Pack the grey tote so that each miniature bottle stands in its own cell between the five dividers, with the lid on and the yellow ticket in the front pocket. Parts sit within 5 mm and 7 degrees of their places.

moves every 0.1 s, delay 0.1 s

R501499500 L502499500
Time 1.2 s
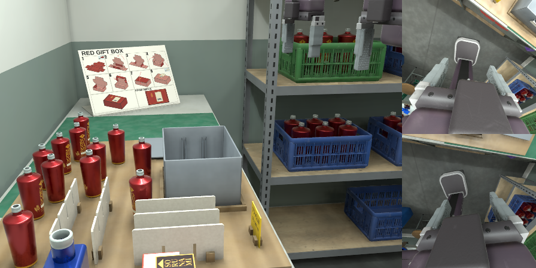C519 R562532489499600500460500592094e592412489 L581532413501600500460500591094e619416408

B500499502
B500497508
B500493516
B500489525
B501485533
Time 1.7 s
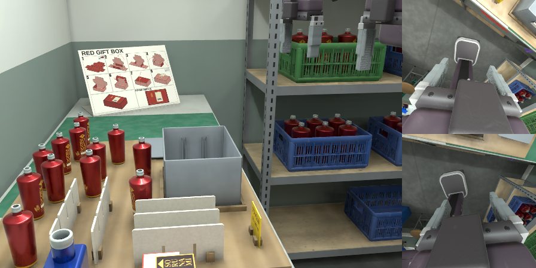C519 R560532487500600500457500590094e591412488 L582532412501600500457500590094e620416408

R501500501 B501482541
B501480548
L500500500 B501477555
B501474562
B502471568
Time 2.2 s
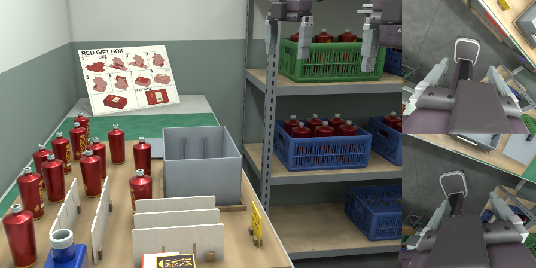C519 R551532479500600500442500581094e581412486 L584532408501600500442500581094e622416411

B502469572
B502467576
B502466579
L501499500 B503464582
B503464585
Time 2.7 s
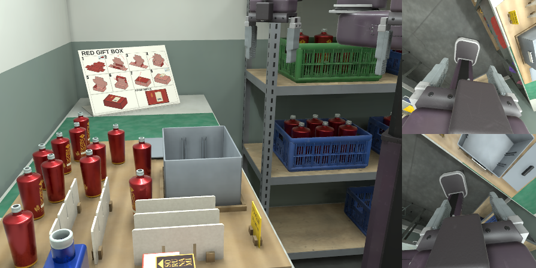C519 R537532461500600500420500560094e563412476 L590532404501600500420500560094e626416418

B503463586
B503464585
B503464585
B503465583
B503465581
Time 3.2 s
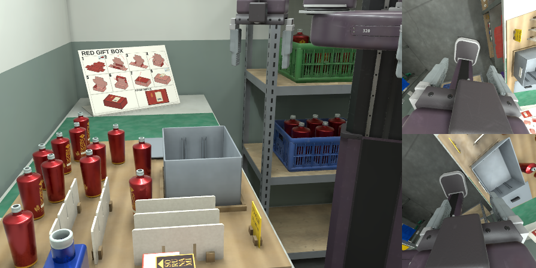C519 R530533441500600500406500535094e552412464 L597532401501600500406500535094e627416424

B502467577
B502469572
B502471568
B502473562
B501476556
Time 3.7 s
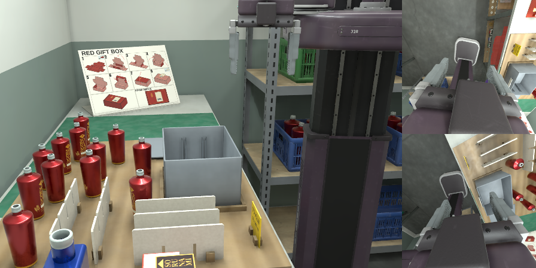C519 R528533421500600500400500509094e543412448 L604532400501600500400501509094e627416431

B501479549
B501482542
B501485535
B500489527
B500492518
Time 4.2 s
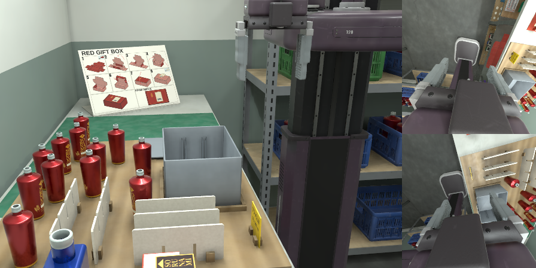C519 R530533409500600500400500493094e540412437 L608532401500600501400501493094e626416435

B500496510
hold
hold
hold
hold
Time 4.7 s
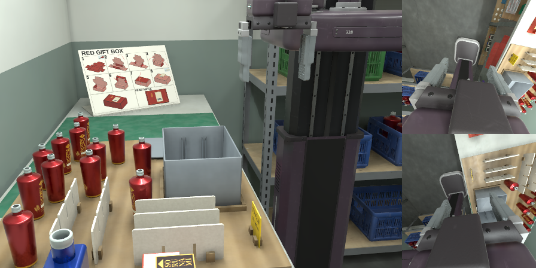C519 R531532407500600500400500490094e540412435 L609532401500600501401500490094e626416436

R500499501
hold
hold
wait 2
R501503501e500504500 L501504501e500504500
R501511501e500512500 L501511501e500512500
